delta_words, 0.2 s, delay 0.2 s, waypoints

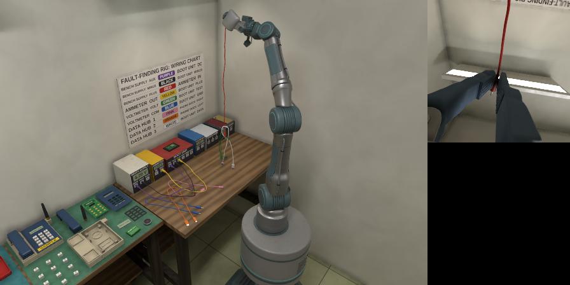R 55 228 1490, -70 -9 71, -69 -16 -70, 8. Base. Camera 1087, -1 51 86, 100 1 0

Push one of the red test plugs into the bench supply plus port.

R left 3 near 2 close 1 B500500500
